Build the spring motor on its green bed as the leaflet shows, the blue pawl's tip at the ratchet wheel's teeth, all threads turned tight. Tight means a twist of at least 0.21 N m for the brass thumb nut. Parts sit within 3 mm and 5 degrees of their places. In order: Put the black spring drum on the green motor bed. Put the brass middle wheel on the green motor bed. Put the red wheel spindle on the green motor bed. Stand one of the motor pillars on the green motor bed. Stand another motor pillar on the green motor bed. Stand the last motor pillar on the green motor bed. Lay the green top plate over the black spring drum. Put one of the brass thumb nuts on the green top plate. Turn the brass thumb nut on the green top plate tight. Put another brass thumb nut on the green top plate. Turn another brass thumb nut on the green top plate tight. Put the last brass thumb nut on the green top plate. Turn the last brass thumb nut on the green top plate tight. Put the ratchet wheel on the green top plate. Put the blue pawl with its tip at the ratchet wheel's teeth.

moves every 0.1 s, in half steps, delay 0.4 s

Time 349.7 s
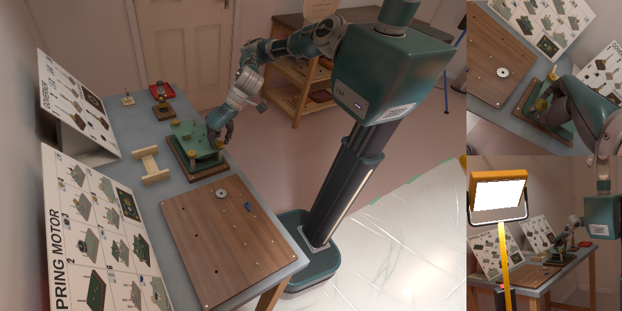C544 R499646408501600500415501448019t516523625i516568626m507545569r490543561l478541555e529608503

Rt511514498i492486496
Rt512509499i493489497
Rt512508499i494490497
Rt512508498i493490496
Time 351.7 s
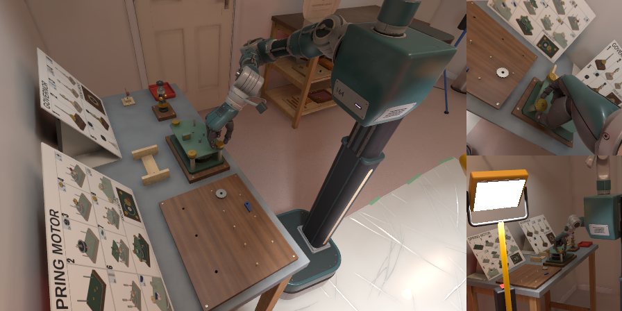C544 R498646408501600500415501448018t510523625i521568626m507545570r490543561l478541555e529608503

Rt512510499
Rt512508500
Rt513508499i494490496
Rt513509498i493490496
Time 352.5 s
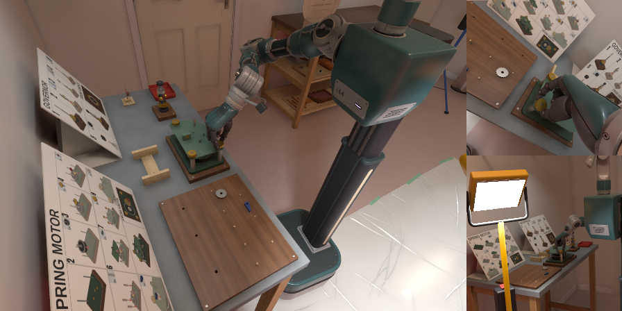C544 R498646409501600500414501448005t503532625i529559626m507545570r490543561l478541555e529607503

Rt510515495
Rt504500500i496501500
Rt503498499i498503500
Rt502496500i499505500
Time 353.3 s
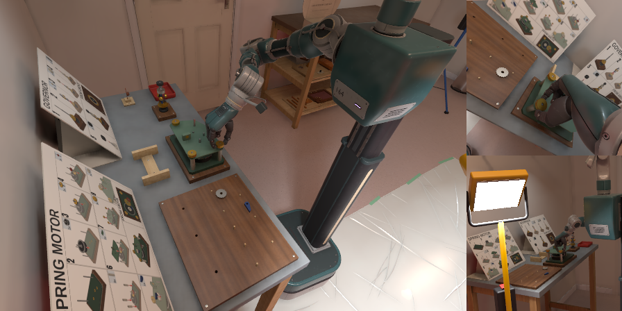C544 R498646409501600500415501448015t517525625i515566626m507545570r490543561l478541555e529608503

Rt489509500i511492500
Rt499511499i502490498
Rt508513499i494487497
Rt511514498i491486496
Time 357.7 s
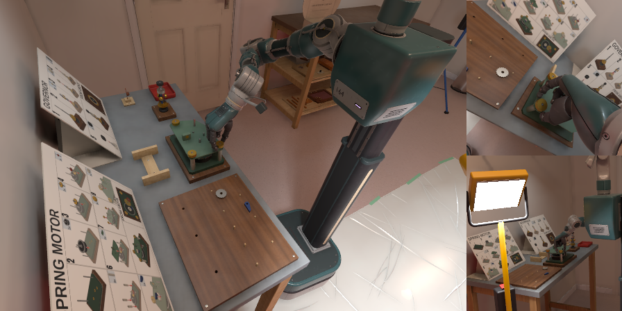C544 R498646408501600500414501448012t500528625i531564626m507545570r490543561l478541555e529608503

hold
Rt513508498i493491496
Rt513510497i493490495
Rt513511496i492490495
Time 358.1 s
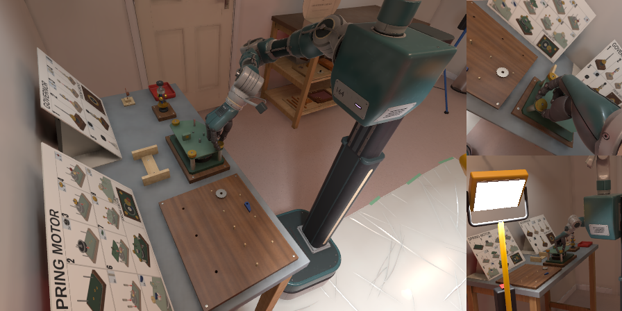C544 R498646408501600500415501448002t501534624i530558626m507545570r490543561l478541555e529608503

Rt513512496i493489495
Rt512514496i494488496
Rt510515496i496487496
hold
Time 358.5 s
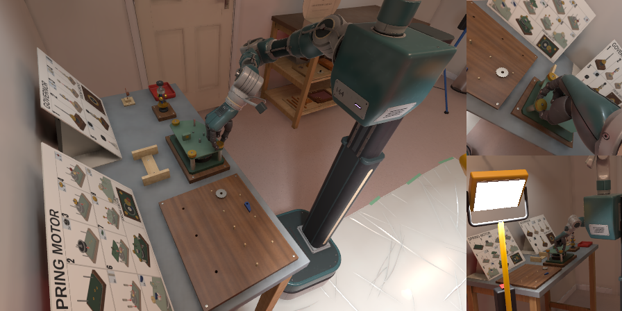C544 R498646408501600500414501448009t507529625i525561626m507545570r490543561l478541555e529608503

Rt503499499i498502500
Rt502496499i499505500
Rt500496500i501505500
Rt494498500i506503500
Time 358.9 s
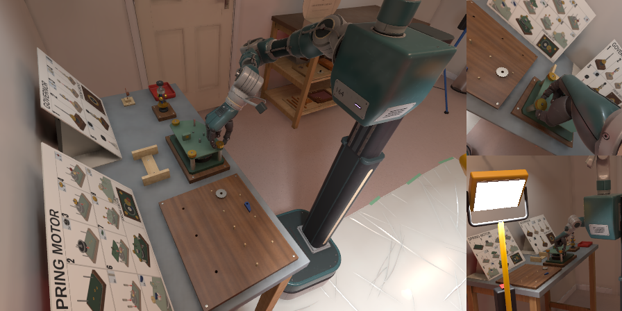C544 R498646409501600500415501448012t515527625i516564626m507545570r490543561l478541555e529608503

Rt486502500i513498500
Rt483507500i516494500
Rt487508500i512492500
Rt496510500i503491499
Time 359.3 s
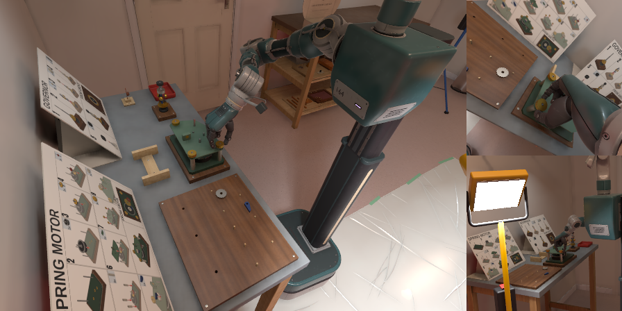C544 R498646408501600500415501448018t517524624i515568626m507545570r490543561l478541555e529608503

Rt506512499i495488497
Rt511514498i492486496
Rt512509499i493490497
Rt512508499
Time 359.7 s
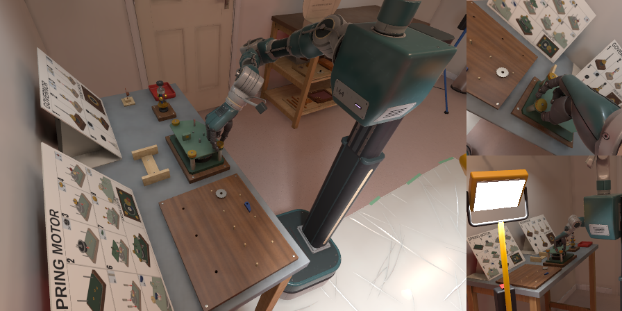C544 R498646408501600500415501448011t500528625i531564626m507545570r490543561l478541555e529608503

Rt512508499i493490496
Rt512509498
Rt513510497i493490495
Rt513512496i493489495
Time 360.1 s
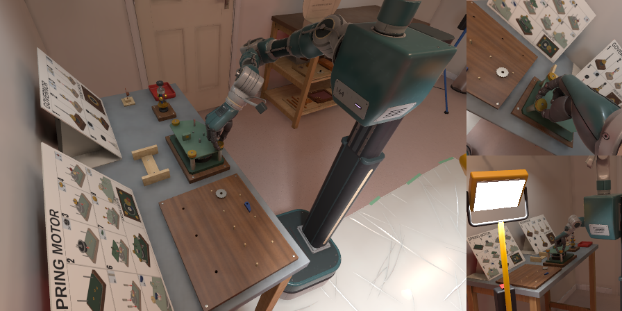C544 R498646409501600500414501448004t502533624i529559626m507545570r490543561l478541555e529608503

Rt513513495i493488495
Rt511514496i495487496
Rt510515495
Rt504500499i498501500
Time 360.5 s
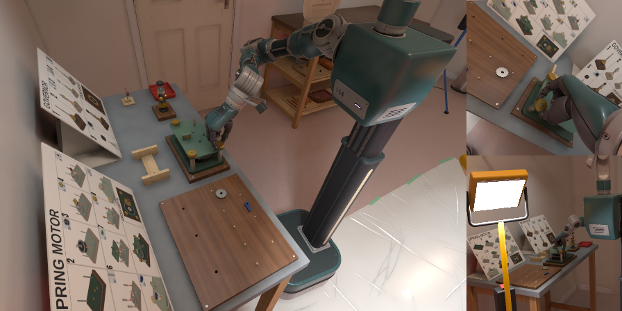C544 R498646408501600500414501448009t507529625i524562626m507545570r490543561l478541555e529608503

Rt502497500i499504500
Rt501496500i499505500
Rt496497500i503504500
Rt489500500i510500500
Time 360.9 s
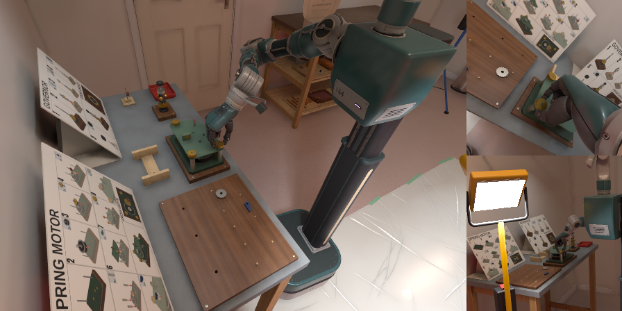C544 R498646409501600500414501448012t516527625i515564626m507545570r490543561l478541555e529608503

Rt483505500i515495500
Rt485508500i515492500
Rt492509499i507492499
Rt503512499i499489498
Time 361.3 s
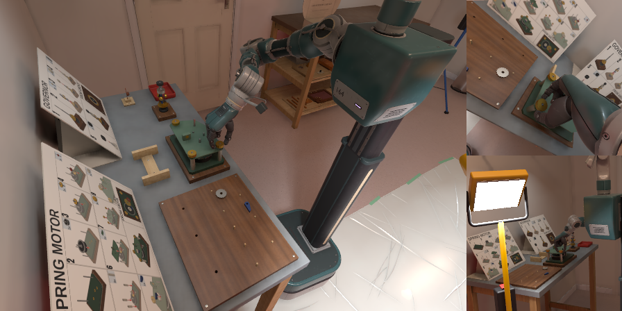C544 R498646408501600500415501448018t517523625i515568626m507545570r490543561l478541555e529608503

Rt510514498i493486496
Rt513509500i493489497
hold
Rt512508499i493491496
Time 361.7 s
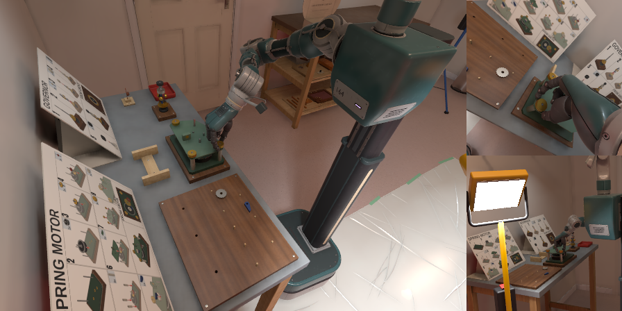C544 R498646408501600500414501448007t499531624i532560626m507545570r490543561l478541555e529608503

Rt512509498i493490496
Rt512510497i492490495
Rt513511496i493489495
Rt513512496i493489496
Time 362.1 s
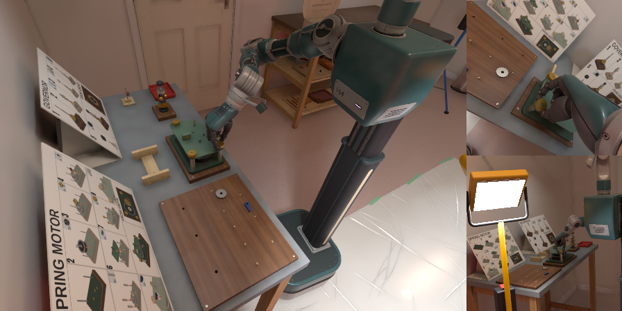C544 R498646409501600500414501448004t503532625i529559626m507545570r490543561l478541555e529608503

Rt512514496i494488496
Rt511515496i496487496
Rt505500500i496501500
Rt503498499i499503500
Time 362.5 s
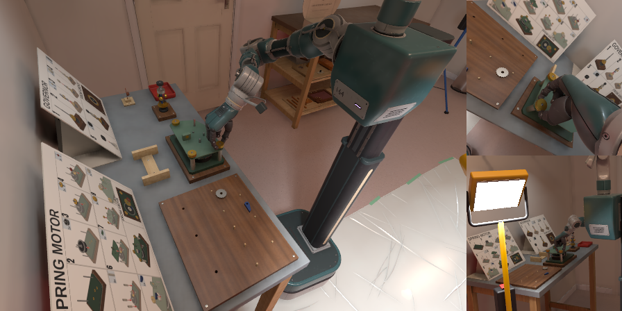C544 R498646408501600500415501448010t509528625i522562626m507545570r490543561l478541555e529608503

Rt502496499i499505500
Rt499497499i501504499
Rt492499500i507502500
Rt485503500i514497500
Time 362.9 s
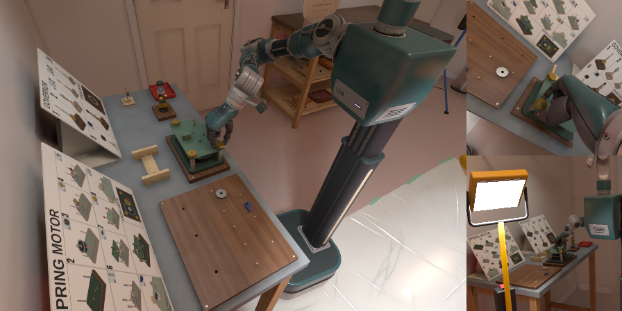C544 R498646409501600500414501448013t516527625i515564626m507545570r490543561l478541555e529608503

Rt483507500i516493500
Rt489509500i511492500
Rt499511500i502490499
Rt507513499i494487497
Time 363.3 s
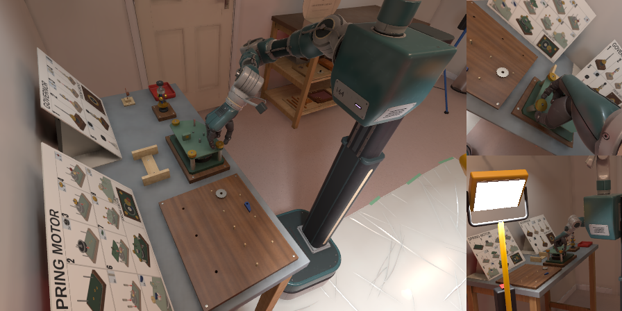C544 R498646408501600500415501448019t513523624i519569626m507545570r490543561l478541555e529608503

Rt511514498i492486496
Rt512508499i493490497
hold
Rt513508499i493490496
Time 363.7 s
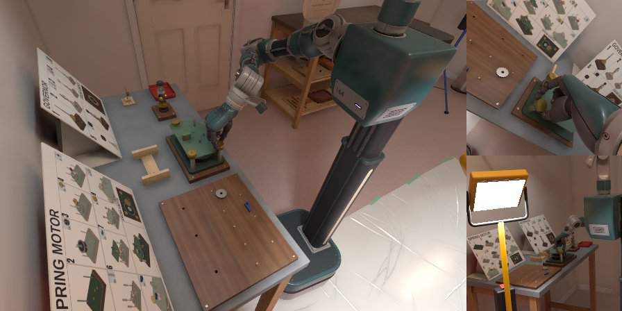C544 R498646408501600500414501448006t500532624i532560626m507545570r490543561l478541555e529608503

Rt512509497i492490495
Rt513510497i492490495
Rt513512496i493489495
Rt512514496i494488496
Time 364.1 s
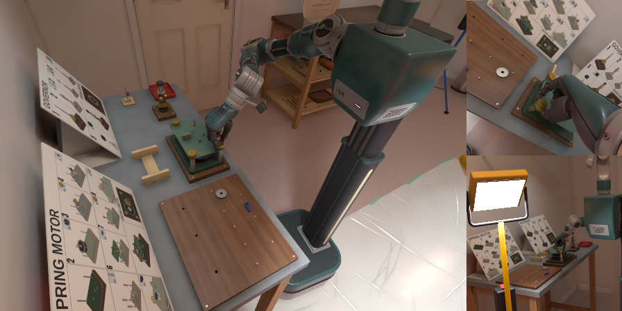C544 R498646409501600500414501448005t504532625i529559626m507545570r490543561l478541555e529608503

Rt511515496
Rt509516495
Rt503499499i498502500
Rt502496499i499505500
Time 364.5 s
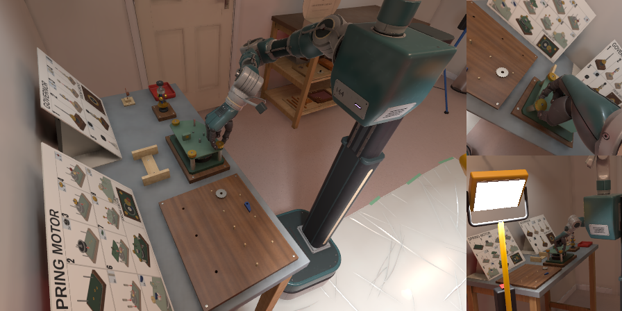C544 R498646408501600500415501448011t511528625i521563626m507545570r490543561l478541555e529608503

Rt500496500
Rt495498500i504503500
Rt487501500i511499500
R503500500t483506500i515495500
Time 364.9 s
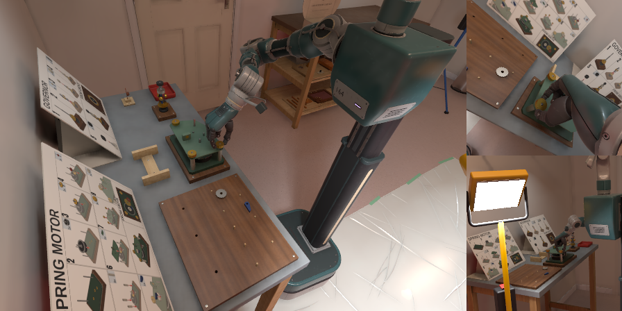C544 R498646409501600500414501448013t517527625i516564626m507545570r490543561l478541555e529608503

Rt486508500i514493500
Rt495510500i506491499
Rt505512499i497488497
Rt511514498i492485496
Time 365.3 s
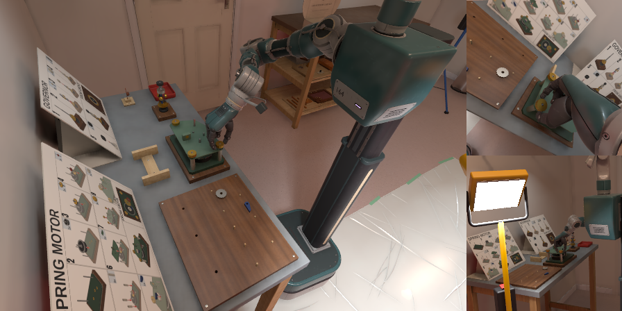C544 R498646408501600500415501448018t512523625i520568626m507545570r490543561l478541555e529608503

Rt512509499i493489497
hold
Rt512508499i493490496
Rt512509498i492490496
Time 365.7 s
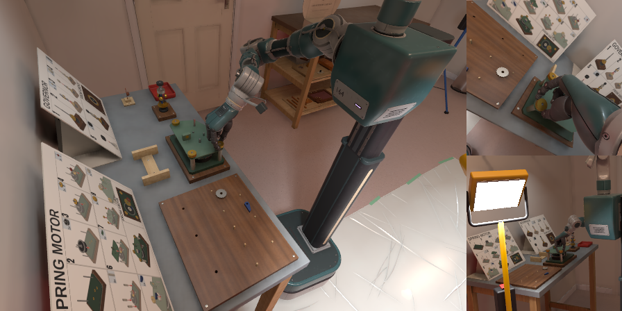C544 R498646409501600500414501448003t501534624i531558625m507545570r490543561l478541555e529608503

Rt513510497i492490495
Rt513511496i493489495
Rt513513496i494488495
Rt512514495i495487495
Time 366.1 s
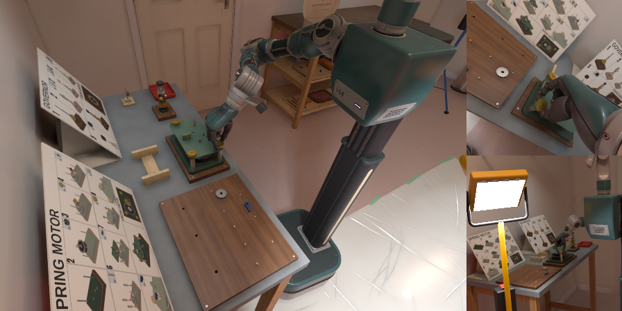C544 R498646409501600500414501448005t504532625i528559626m507545570r490543561l478541555e529608503

hold
Rt504500499i496501500
Rt502497500i498504500
Rt501496500i498505500
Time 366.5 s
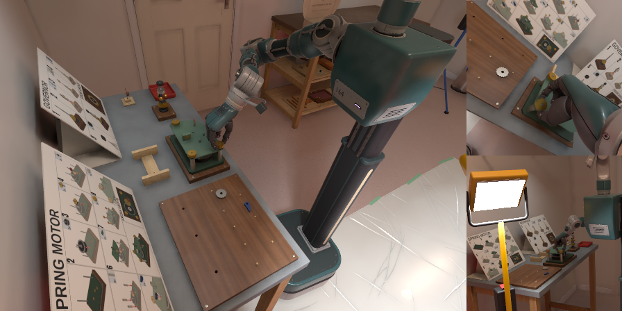C544 R498646409501600500415501448011t512528625i520563626m507545570r490543561l478541555e529608503

Rt498497500i502504500
Rt491499500i509501500
Rt484504500i515496500
Rt483508500i515492500
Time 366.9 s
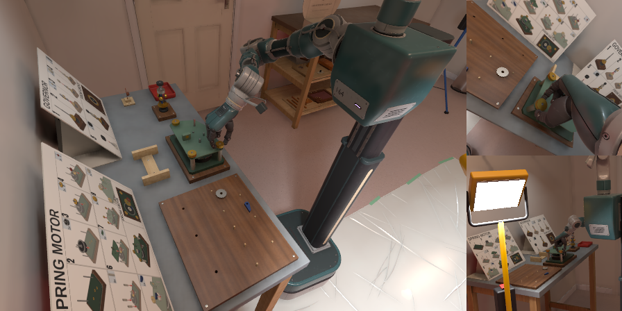C544 R499646409501600500415501448015t517525624i515566626m507545570r490543561l478541555e529608503

Rt490509500i509491500
Rt501511499i500489498
Rt509513498i493487496
Rt511513498i492487496
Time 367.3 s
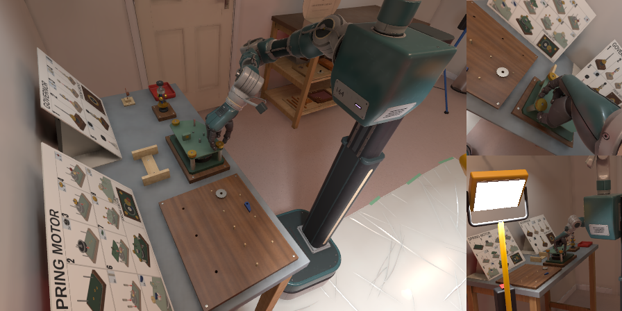C544 R498646408501600500415501448016t506525625i526567626m507545570r490543561l478541555e529608503

Rt512508500i493490497
Rt512507499
Rt513508498i494490496
Rt513509497i493490495
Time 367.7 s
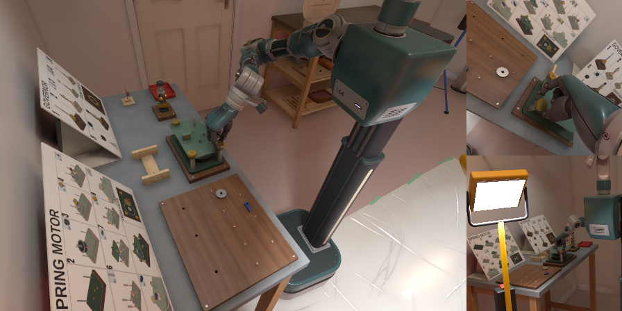C544 R498646409501600500414501448002t501534624i530558625m507545570r490543561l478541555e529608503

Rt513510497i492490495
Rt513512496i493489495
Rt512514496i494487496
Ri496486496
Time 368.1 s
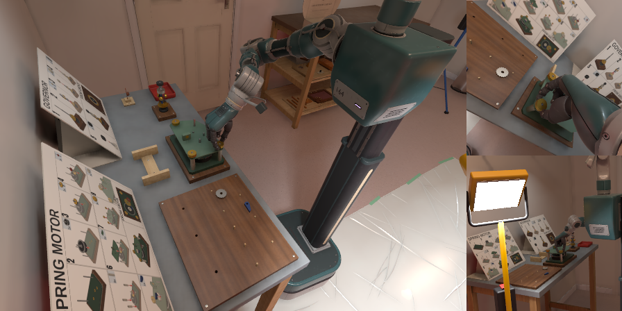C544 R498646409501600500414501448006t504532625i528560626m507545570r490543561l478541555e529608503

Rt509515496
Rt503498499i498502499
Rt502495499i499505499
Rt499496499
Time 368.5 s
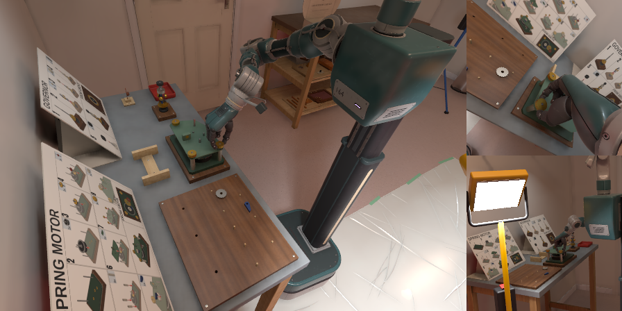C544 R498646409501600500414501448012t513528625i518564626m507545570r490543561l478541555e529608503

Rt493498500i506503500
Rt486502500i513498500
Rt483506500i516494500
Rt488509500i512492500
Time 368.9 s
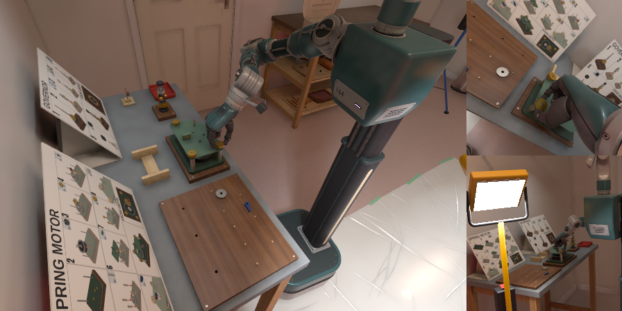C544 R498646409501600500415501448016t518525624i515567625m507545570r490543561l478541555e529608503

R501500499t497510500i504490500
Rt506513499i496487498
Rt511514498i492485496
Rt512509500i493490497
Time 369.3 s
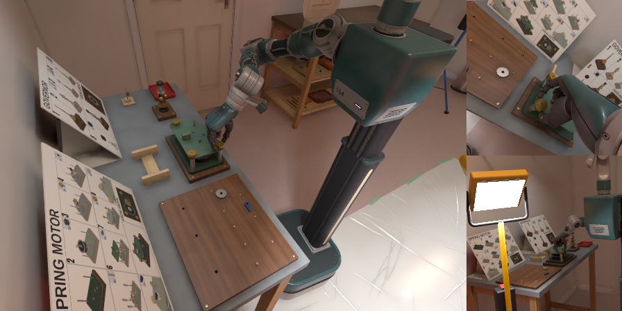C544 R498646408501600500415501448014t502526624i529565625m507545570r490543561l478541555e529608503

Rt512508499i493491496
Ri493491496
Rt512509497i492490495
Rt513510497
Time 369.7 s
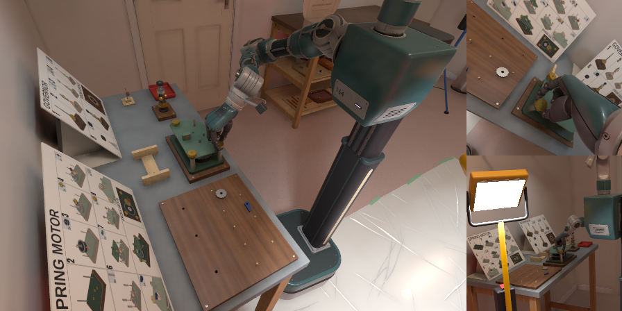C544 R498646409501600500414501448002t502534624i530557626m507545570r490543561l478541555e529608503

Rt513511496i493489495
Rt513513496i494488496
Ri495488496
Rt510515496i497487496
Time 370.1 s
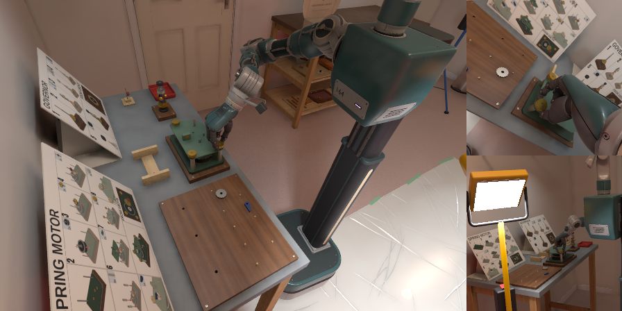C544 R498646408501600500415501448008t505530625i525561626m507545570r490543561l478541555e529608503

Rt504500500i497501500
Rt503497500i498504500
Rt501496500i498505500
Rt497497499i503504499
